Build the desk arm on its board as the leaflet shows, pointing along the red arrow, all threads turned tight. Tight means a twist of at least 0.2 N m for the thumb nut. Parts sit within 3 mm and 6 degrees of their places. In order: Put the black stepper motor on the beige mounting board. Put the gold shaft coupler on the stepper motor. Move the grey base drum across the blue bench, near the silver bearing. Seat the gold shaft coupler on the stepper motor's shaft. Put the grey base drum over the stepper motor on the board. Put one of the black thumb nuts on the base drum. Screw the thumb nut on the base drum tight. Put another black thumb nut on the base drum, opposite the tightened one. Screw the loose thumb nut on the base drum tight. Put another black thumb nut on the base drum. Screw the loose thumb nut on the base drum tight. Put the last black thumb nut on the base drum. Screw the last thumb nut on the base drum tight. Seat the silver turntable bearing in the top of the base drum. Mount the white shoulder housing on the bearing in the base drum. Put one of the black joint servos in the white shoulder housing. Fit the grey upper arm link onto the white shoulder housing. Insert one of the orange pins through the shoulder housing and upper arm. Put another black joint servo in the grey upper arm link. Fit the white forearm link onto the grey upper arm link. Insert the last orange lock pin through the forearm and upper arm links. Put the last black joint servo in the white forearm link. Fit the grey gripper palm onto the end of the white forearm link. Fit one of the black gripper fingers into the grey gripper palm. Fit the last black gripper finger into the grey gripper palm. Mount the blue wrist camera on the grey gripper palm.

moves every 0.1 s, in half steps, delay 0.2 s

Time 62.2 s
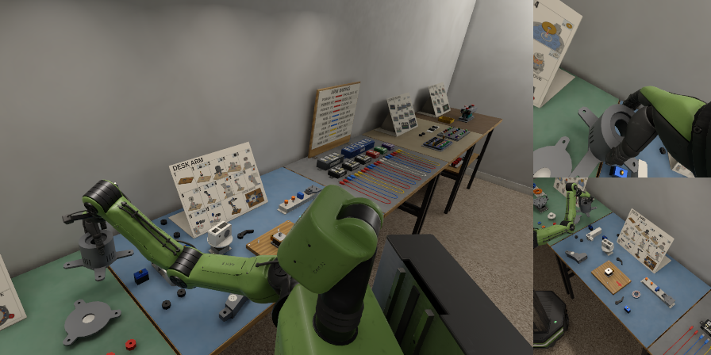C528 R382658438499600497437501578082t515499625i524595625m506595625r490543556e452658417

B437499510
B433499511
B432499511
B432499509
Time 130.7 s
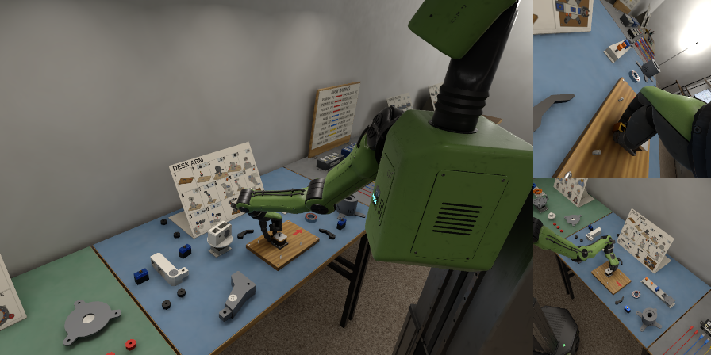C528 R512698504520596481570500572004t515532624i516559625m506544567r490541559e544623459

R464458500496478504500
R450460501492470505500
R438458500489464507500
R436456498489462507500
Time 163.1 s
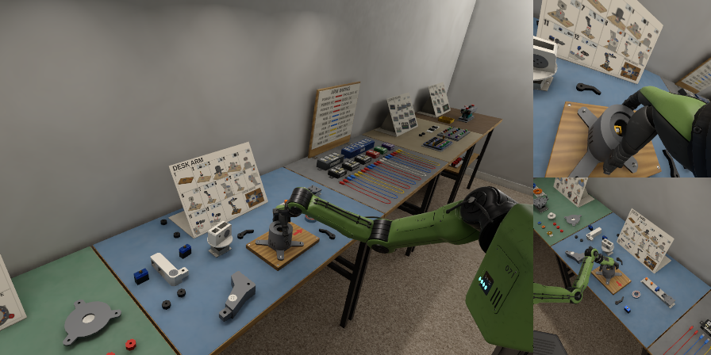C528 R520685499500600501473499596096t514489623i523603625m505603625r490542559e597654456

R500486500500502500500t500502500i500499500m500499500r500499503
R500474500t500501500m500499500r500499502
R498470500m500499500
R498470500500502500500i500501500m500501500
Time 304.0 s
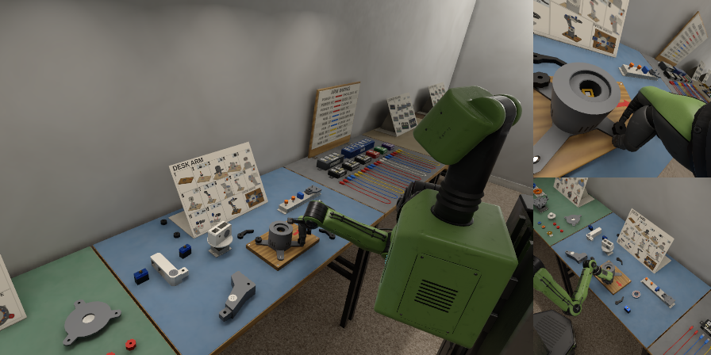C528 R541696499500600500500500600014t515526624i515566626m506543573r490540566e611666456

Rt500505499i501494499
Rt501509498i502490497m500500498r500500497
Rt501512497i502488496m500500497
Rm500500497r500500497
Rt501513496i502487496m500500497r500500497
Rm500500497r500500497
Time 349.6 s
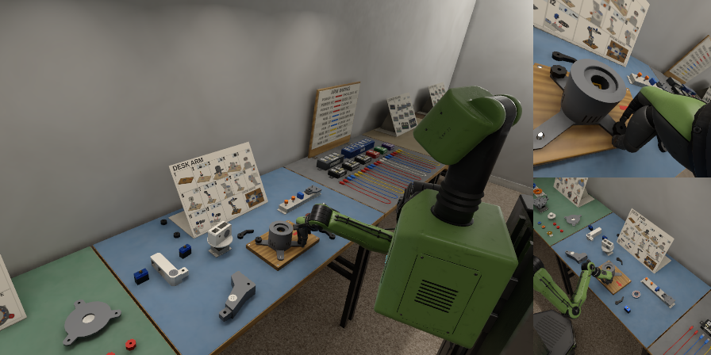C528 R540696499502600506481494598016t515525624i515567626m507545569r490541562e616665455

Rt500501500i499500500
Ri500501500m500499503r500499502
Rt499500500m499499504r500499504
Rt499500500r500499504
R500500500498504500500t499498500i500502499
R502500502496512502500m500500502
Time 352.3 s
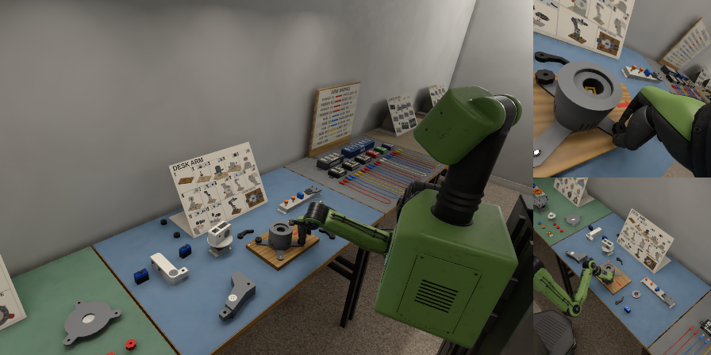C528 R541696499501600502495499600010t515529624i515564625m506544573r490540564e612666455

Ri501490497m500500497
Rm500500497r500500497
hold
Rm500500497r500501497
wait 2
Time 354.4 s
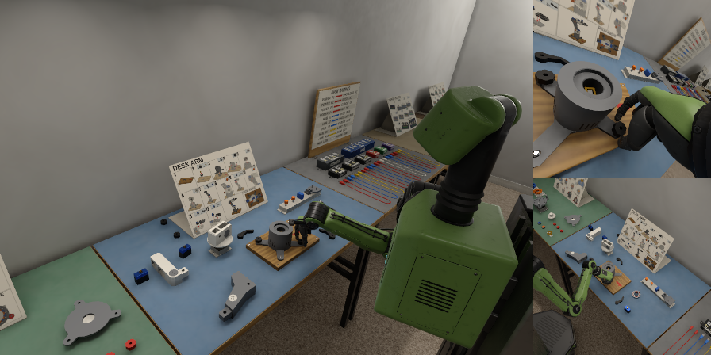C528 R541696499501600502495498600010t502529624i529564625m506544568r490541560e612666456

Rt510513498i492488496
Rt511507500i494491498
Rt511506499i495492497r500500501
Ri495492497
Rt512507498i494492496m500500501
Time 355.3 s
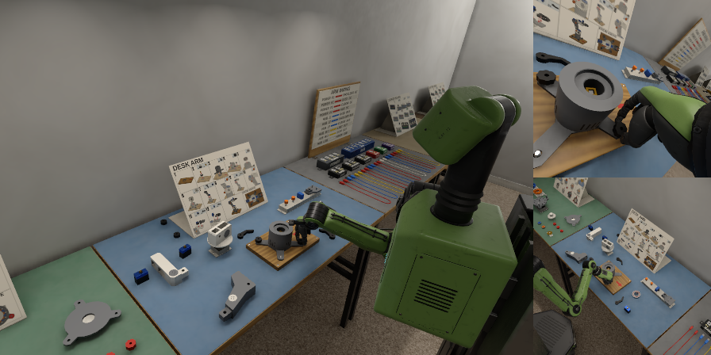C528 R540696499500600502494498600002t502534623i524559625m506544570r490541562e612666455

Ri497489497
Rt511495501i497502500
Rt511492502i499505500
Rt510491502i499506500
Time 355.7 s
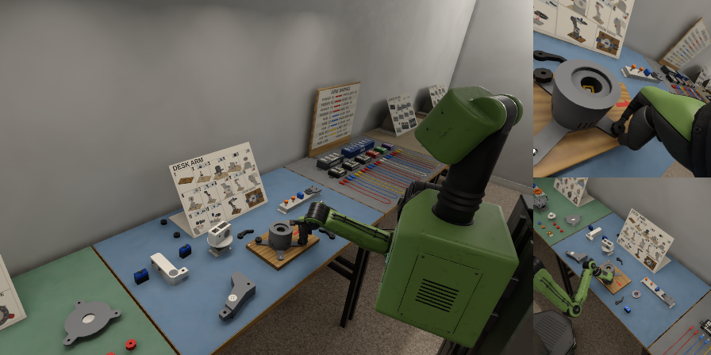C528 R541696500501600502495498600005t506533623i516562625m506544570r490541562e613665455

Rt501496501i504503500
Rt490500500i510500500
Rt484505500i514495500
Rt486508500i513493500
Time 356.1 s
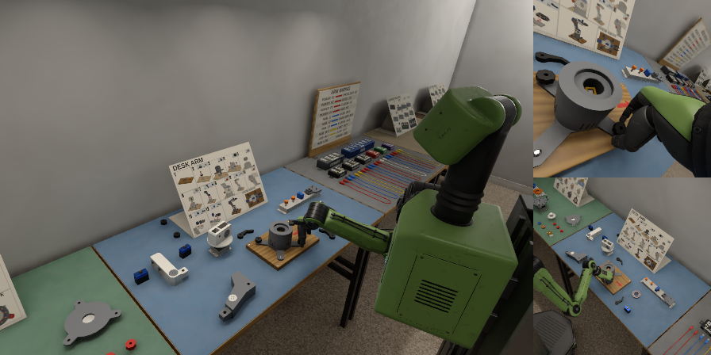C528 R540696499501600502495498600017t514524625i517568625m506544570r490541562e612666455

Rt494509499i506491499
Rt504511499i498489498
Rt510513498i493487496
Rt511508499
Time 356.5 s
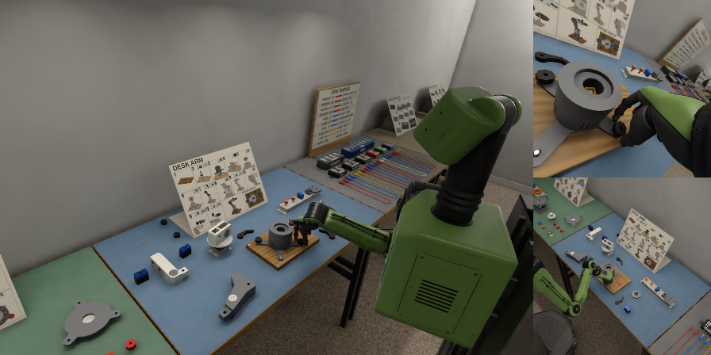C528 R540696499501600502495498600004t500533624i531560625m506544570r490541562e612666455

Ri494492497
Rt510507499
Rt511507498i494492496
Rt513507498i494492496
Rt514508497i493492496
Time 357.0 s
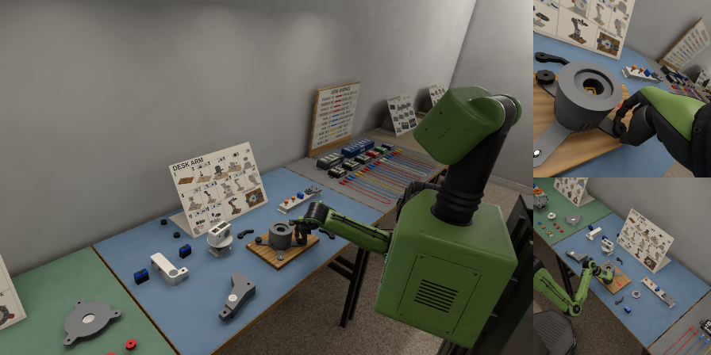C528 R540696499500600502495498600001t502535624i527558625m506544570r490541562e612666455

Rt515508498i493492497
Rt517509498i494491497
hold
Rt512509498
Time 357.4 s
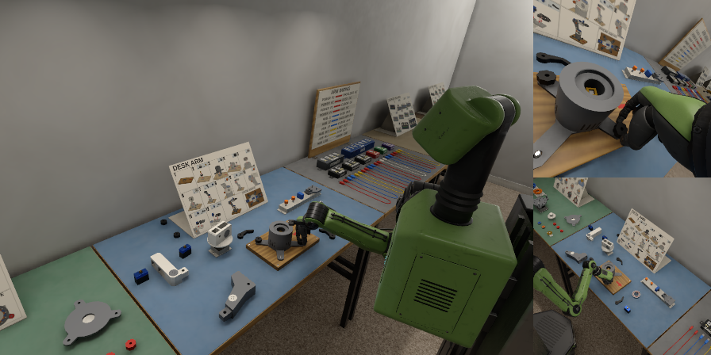C528 R540696499501600502494498600005t503533623i520562625m506544570r490541562e612666455

Rt510503499i499494498
Rt510494501i498503500
Rt511491501i498506500
hold
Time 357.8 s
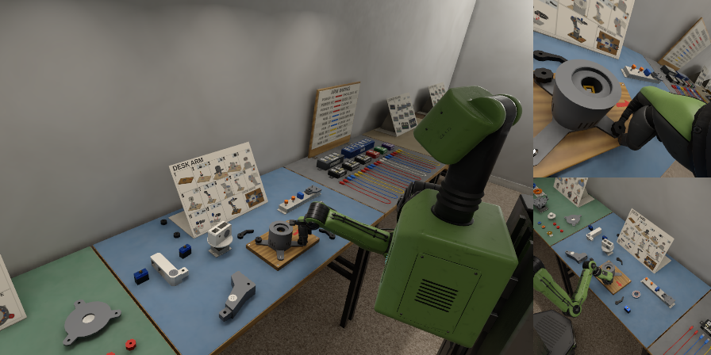C528 R541696500501600502495498600006t506532623i516563625m506544570r490541562e613665455

Rt503497500
Rt499499500
Ri501500499
Rt501500500i501500500
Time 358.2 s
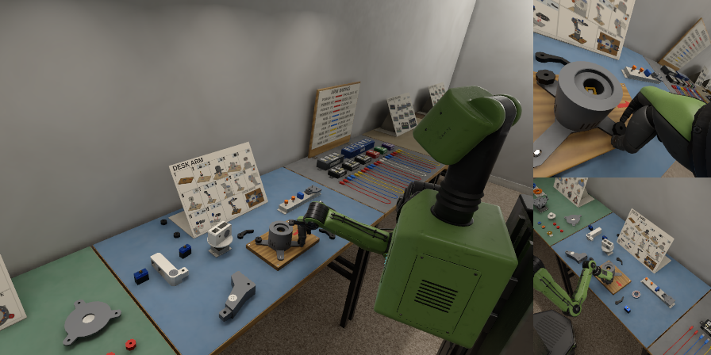C528 R540696499501600502495498600017t517524624i515568625m506544570r490541562e612666456

Rt500501500i500501500m500500502r500499502
Rt499500501m500499504r500499504
Rt499497500i500504500r500499504
Rt499494500i500506500m500500502
hold
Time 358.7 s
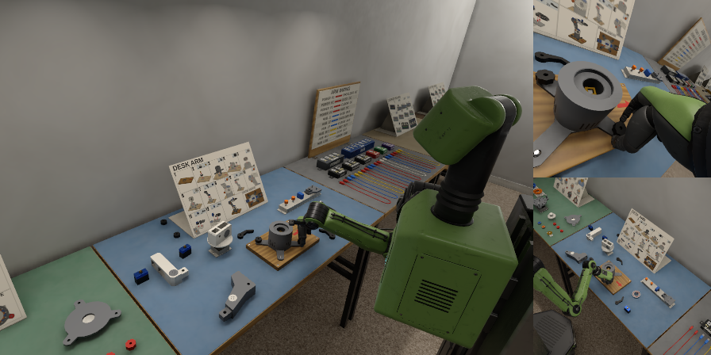C528 R540696499501600502495498600017t516525624i515569625m507544572r490540564e612666456

hold
hold
R500488500500502500500
R500472500502504498500
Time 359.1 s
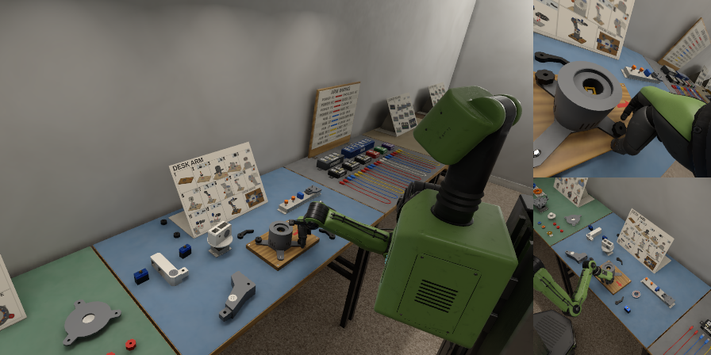C528 R541696499501600502495498600025t515519624i515575625m506543574r490540566e612666455

R498458500502502496500
R498454504503498492500
R495450510505488486500
R495446514507478480500
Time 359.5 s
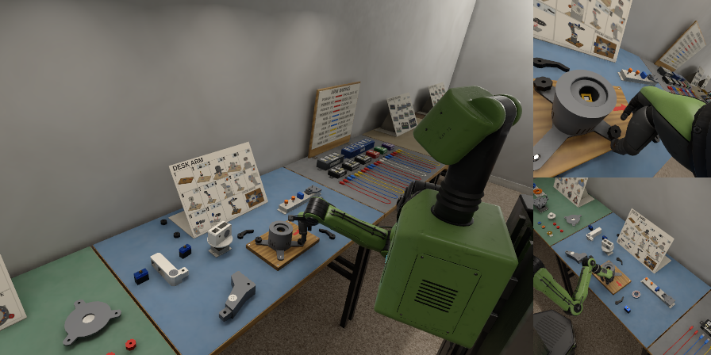C528 R540690499502600503496497600025t515519624i515575625m506544574r490540566e611665457

R493444518508470476500
R487444519508468476500
R465446516503466480500
R437448512497466486500
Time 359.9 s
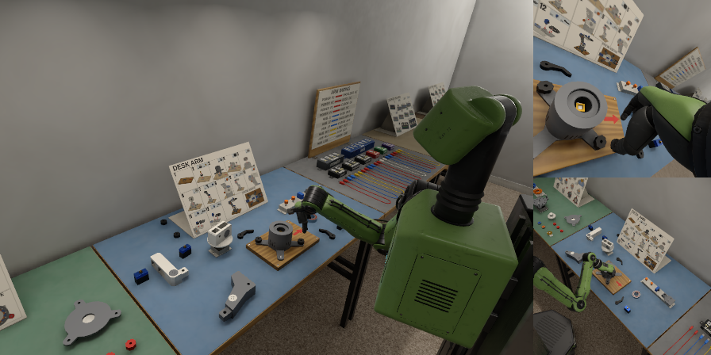C528 R540681502513599508483495598025t515519624i515575625m506544574r490540566e606662462

R423460505495464490500
R422472499498460494500
R434482496502462496500
R448486496504466496500
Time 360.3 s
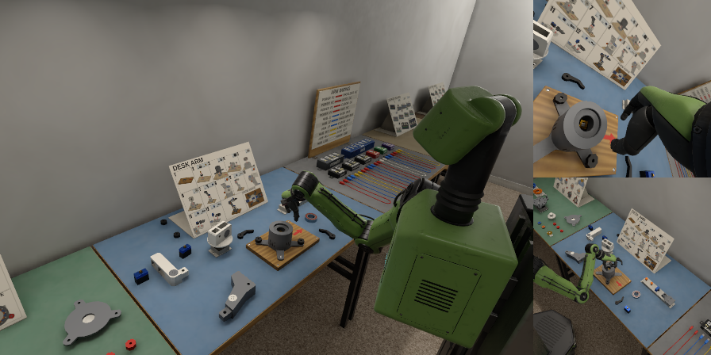C528 R530670505522597512459498591025t515519624i515575625m506544574r490540566e591662464

R468492496504476496500
R484498497
hold
hold
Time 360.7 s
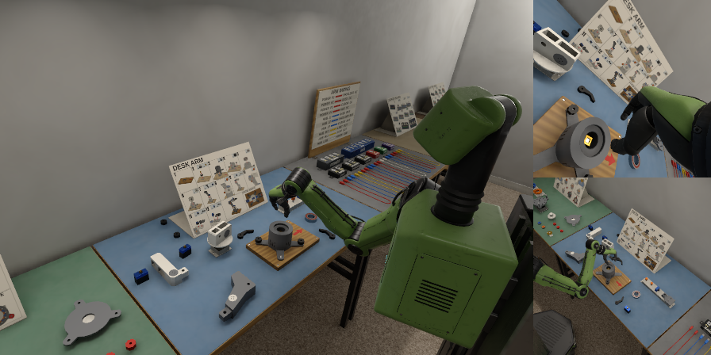C528 R518667505522596519438498578025t515519624i515575625m506544574r490540566e582662461

R500500500
B504500506
B512500521
R496500500500500500500 B523501539
B531502554
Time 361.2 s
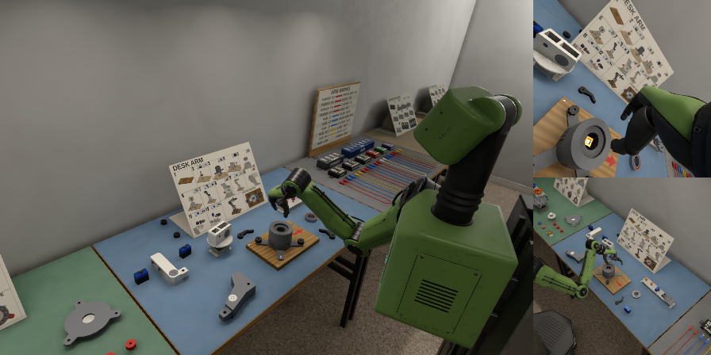C528 R518667504521596519437498578025t515519624i515575625m506544574r490540566e581662461

B537502563
B539502565
R500498498 B537502561
B530501552
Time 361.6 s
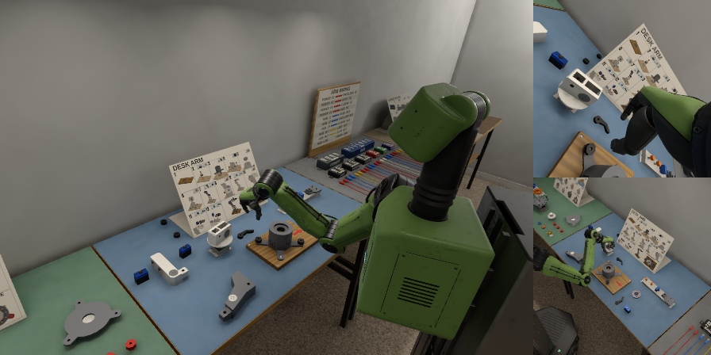C528 R487667497518596522427498568025t515519624i515575625m506544574r490540566e557662463

R502500498 B521501536
B510500517
R508498501
hold
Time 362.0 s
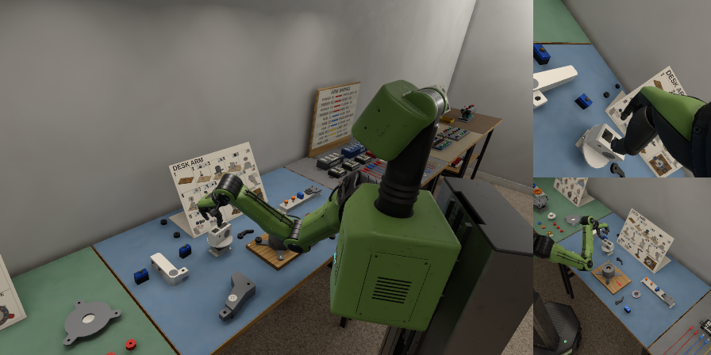C528 R456668484515596524418499557025t515519624i515575625m506544574r490540566e530662461

hold
hold
hold
hold
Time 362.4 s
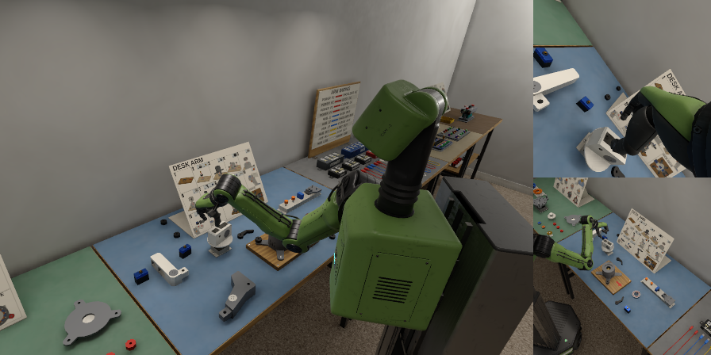C528 R456667484514596525417498556025t515519624i515575625m506544574r490540566e530662461

R502498500
hold
hold
R474502502500496506500
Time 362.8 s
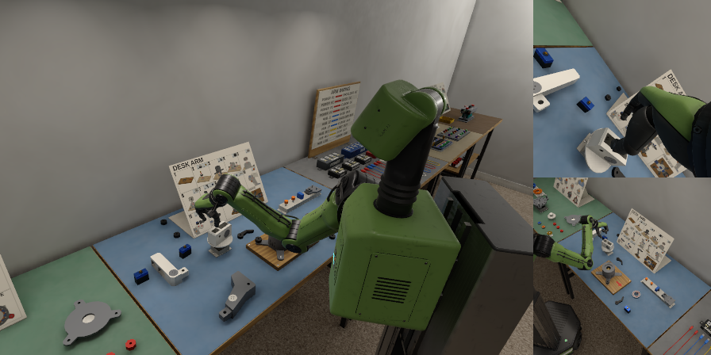C528 R456667484514596525417498556025t515519624i515575625m506544574r490540566e530662461

R445504508499492512500
R421508515499490514500
R410512520497492512500
R410522526494496506500
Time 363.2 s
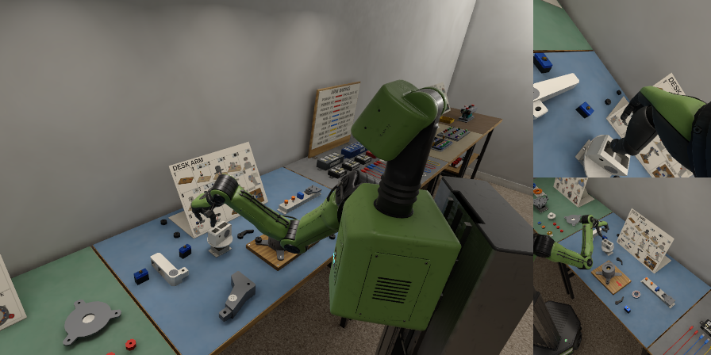C528 R451668484510596525416495554025t515519624i515575625m506544574r490540566e528662460

R415532534492500497500
R425540547492502493500
R434546558494502494500
R446550562496502496500
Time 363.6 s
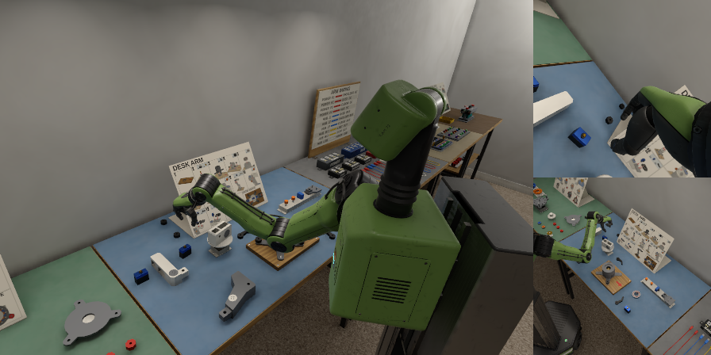C528 R433672490506598521414495551026t515519624i515575625m506544574r490540566e516658457

R458550563
R470546558500500500500
R481538547
R492524528
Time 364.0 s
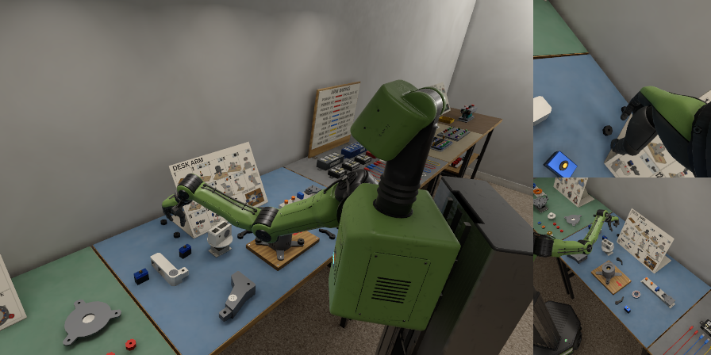C528 R422681500511598517415500553026t515519624i515575625m506544574r490540566e505648458

hold
R500500502
R500498500500500500500
hold
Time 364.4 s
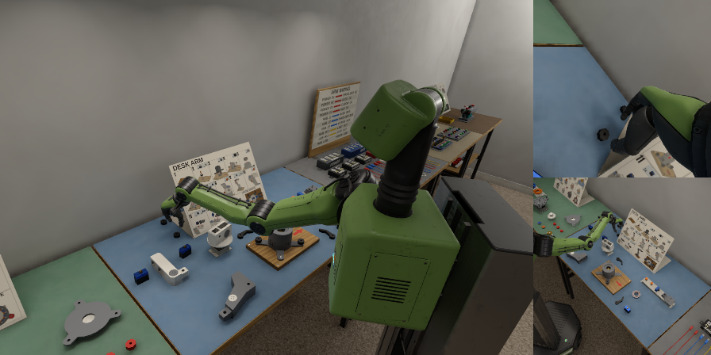C528 R418687508511598517415500553026t515519624i515575625m506544574r490540566e502644459

hold
hold
R502524500500498500500
R502548502500496500500
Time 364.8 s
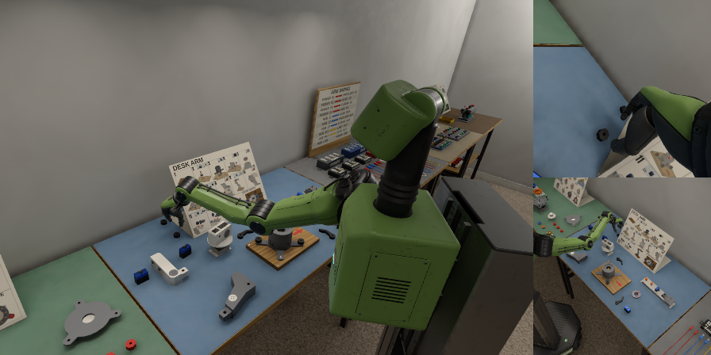C528 R418687508511598517415500553026t515519624i515575625m506544574r490540566e502644459

R502562500500496500500
R500556500500496500500
R500546498500496500500
R500534500
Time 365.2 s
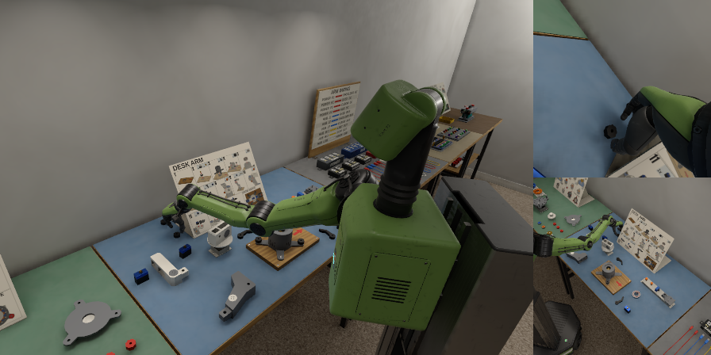C528 R419697508511598518414500551026t515519624i515575625m506544574r490540566e502645458

R500518500
hold
hold
hold
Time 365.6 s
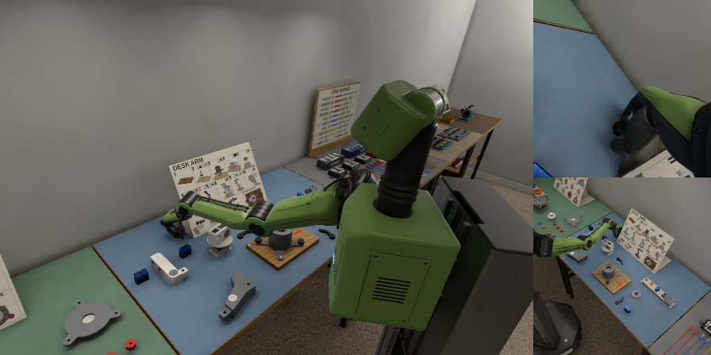C528 R419702508510598518413500549025t515519624i515575625m506544574r490540566e501644457

hold
hold
Ri499500501
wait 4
Ri500501500
Rt500504500i500493499
hold
Rt500504501
Rt500503500i501495500
Rt500504500i500496500
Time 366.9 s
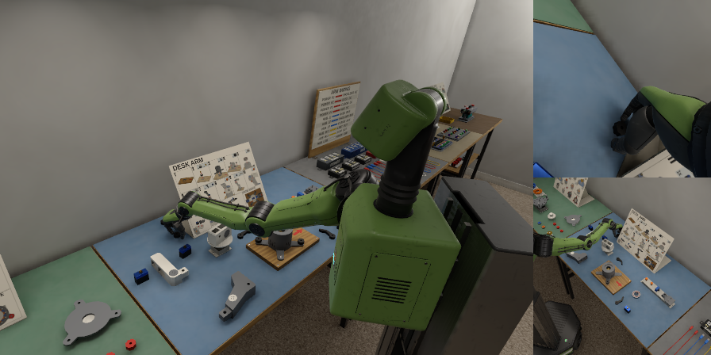C528 R419702508510598518413500549021t515521624i514571625m507543574r490540566e501644457

Rt500505500i500496501
Ri500496500
Rt500504500i501495500
Rt500505500i501493500
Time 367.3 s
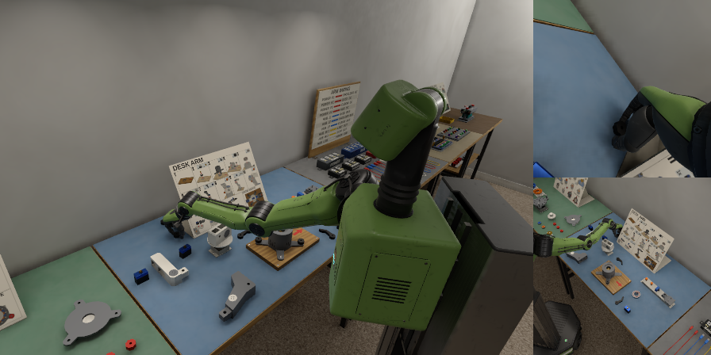C528 R419702508510598518413500549015t515525624i515566625m507543574r490540566e501644457

Rt500501500i500498500
Rt501505499i501494498
Rt501509497i501490496m500500497r500500497
Rt501512497i502488496
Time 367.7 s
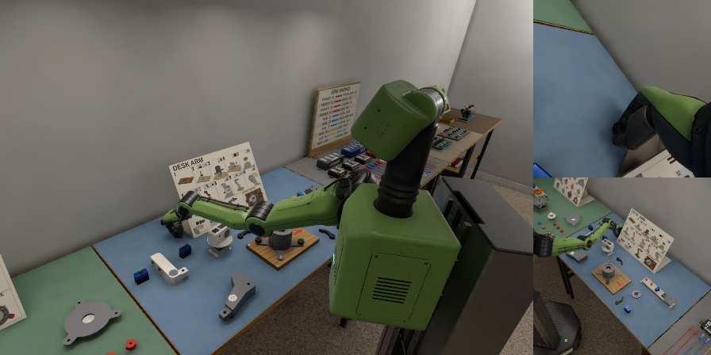C528 R419702508510598518413500549011t515527625i515564627m507543574r490540566e501644457

Rt501512497m500500497r500500497
Rt501513497m500500497r500500497
Rm500500497r500500497
Rt501512497m500500497
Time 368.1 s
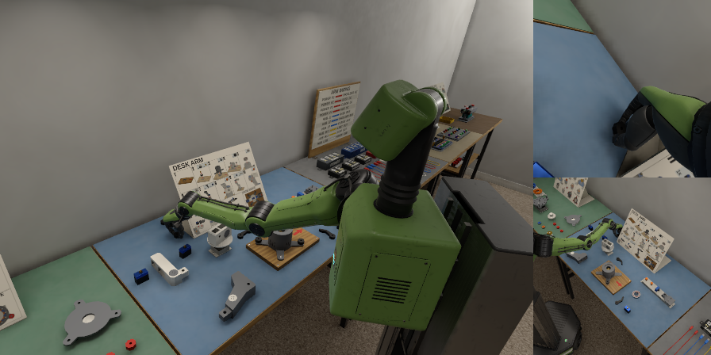C528 R419702508510598518413500550010t515528624i515562625m507544571r490540563e501644457

Rm500500497r500500497
Rt501508498i501492498m500500497
R500496500t501505499i501495499m500500497r500501498
R500484500t501506499r500502499e502484500
R500466500m499500500r500502500e500466500
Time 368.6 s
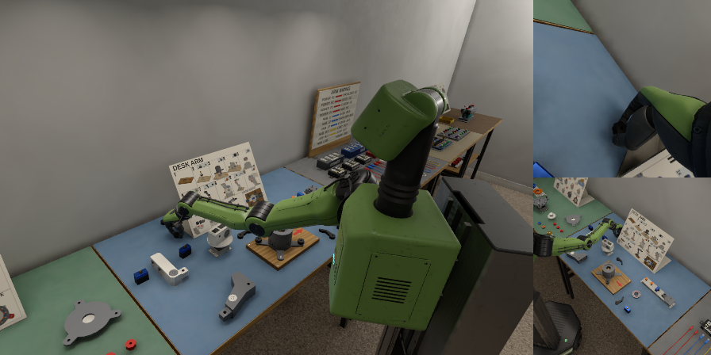C528 R419702508510598518413500550010t515528624i515563625m507544567r490540559e501644457

R498448500r500501501e500454500
R500444498e502458500
R500450500e502460500
R500458500500498500500e502460500
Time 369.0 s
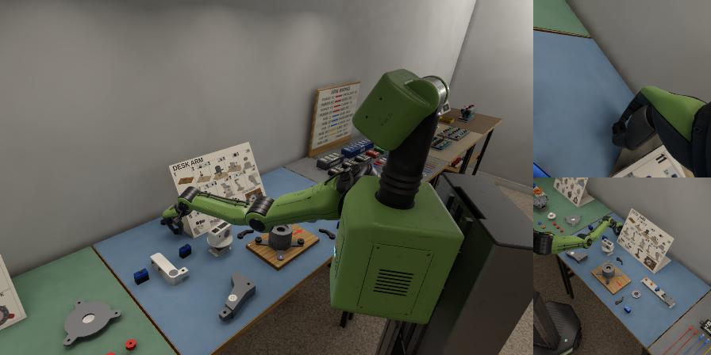C528 R419696508511598518413500550011t515528625i516563626m506544565r490542558e501639457

R500460500e500458500
R500466500e498454500
R502482500e498466500
R500494500e498486500
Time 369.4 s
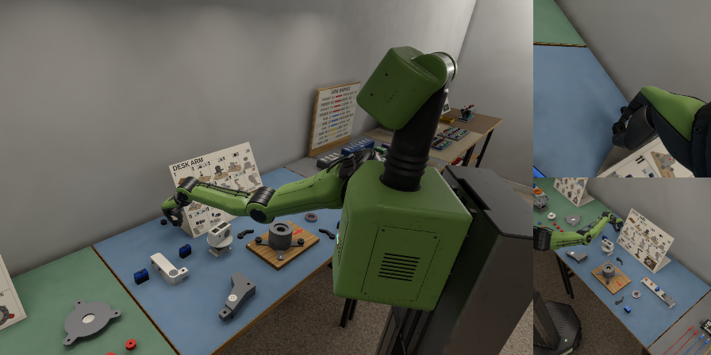C528 R419687508510598519413500549011t515528625i516563626m506544566r490542559e501631457

hold
hold
hold
R507488482
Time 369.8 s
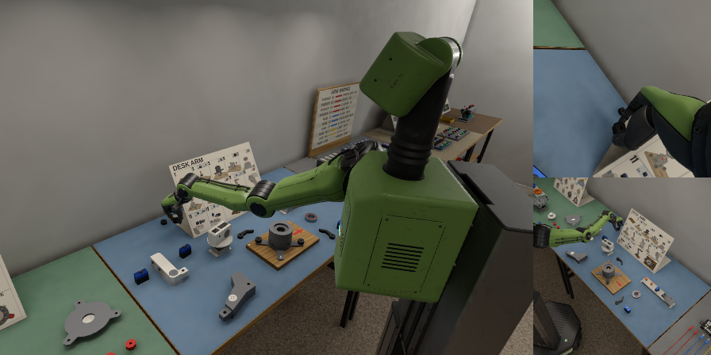C528 R419685508510598518413500549011t515528625i516563626m506544566r490542559e501626457

R516476467
R527468456500500500500
R535464456502500498500t501507498i500493498m500500501
R546462465502502498500t501508498i500492498m501500500
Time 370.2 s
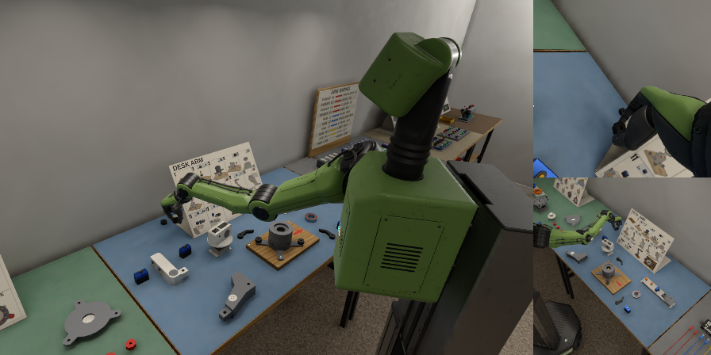C528 R420682505510598518413500549011t515528625i516563626m506544566r490542559e504630457

R554462476504504496500t501510498i501491498m501501499r500500499
R555468486504506498500t501510497i502490497m500501498r500501498
R547476491504504498500t501511497i502488496m500501498
R528488496t501512497r500501498
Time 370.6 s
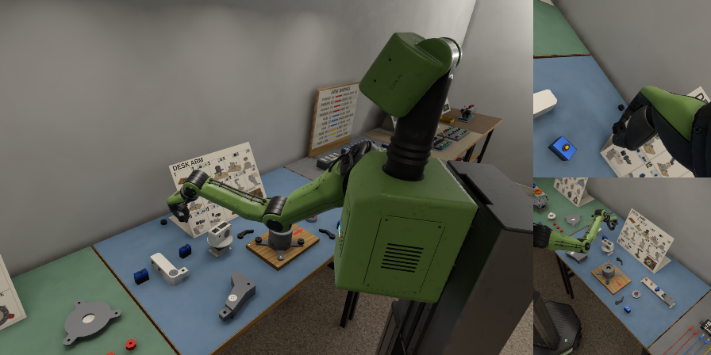C528 R429675498511597520413499550010t516528624i515563626m507544566r490542559e515639457

Rm500500499
R500500500t501509498i501492498
Rt501506499i501495499r500499501
Rm500500502r500499502 B499500500
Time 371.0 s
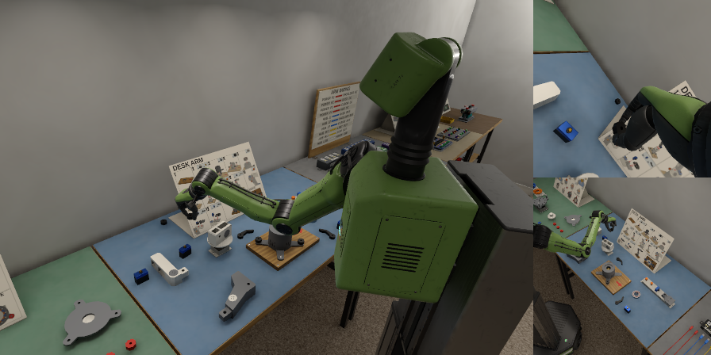C528 R436672497512597522414499552011t516528624i515563625m507545564r490543556e520642458

B490500499
Rm500499503r500499502 B475500497
B460500494
B452501491
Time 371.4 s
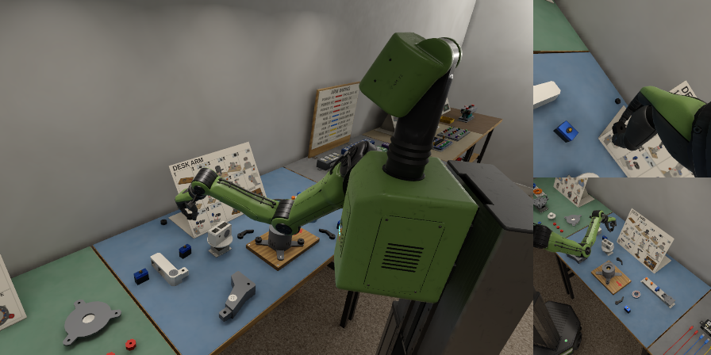C528 R436672497513597522414499552011t516528625i516563626m507545565r490542558e521642458

B451501491
B460501494
B476500498
hold
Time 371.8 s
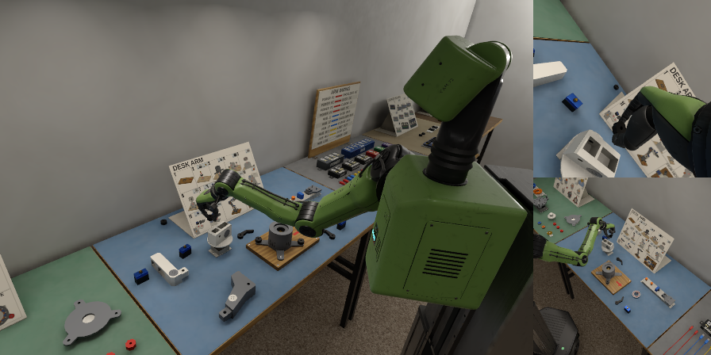C528 R457671496513597522415499553011t516528625i516563626m507544566r490542559e540642456

hold
hold
hold
hold
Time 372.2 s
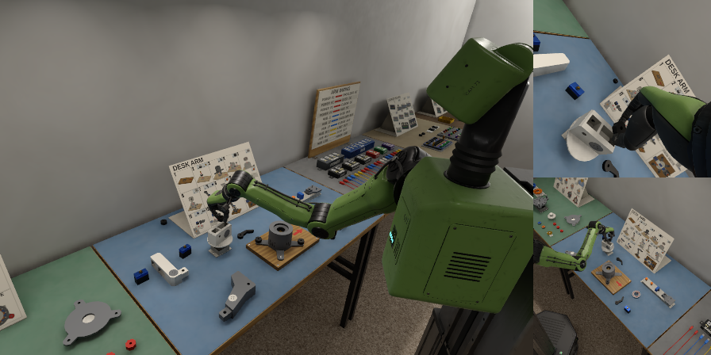C528 R463672496513597522416499554011t516528625i516563626m507544566r490542559e547642455

hold
hold
hold
hold
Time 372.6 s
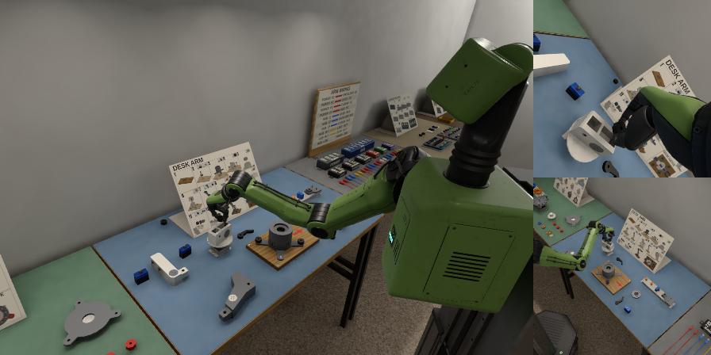C528 R463671496513597522415499553011t516528625i516563626m507544566r490542559e547642455

hold
R523488522498518504500
R547478545496538506500
R566472565493554510500
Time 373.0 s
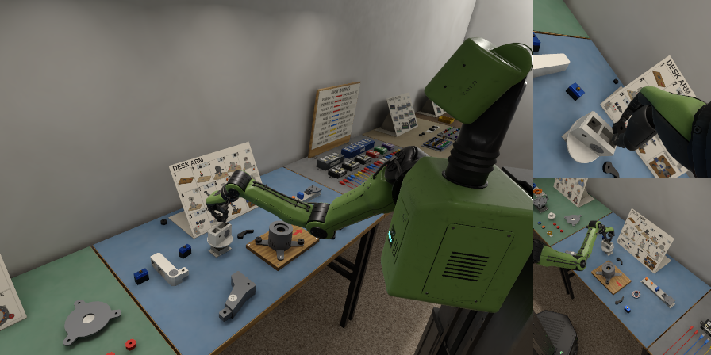C528 R463671496513597522415499553011t516528625i516563626m507544566r490542559e547642455

R571474569493560512500
R569480571493564514500
R565488571495564514500t500507498i500493498
R561506570493564512500t500508498i500492498m500501499r500500499
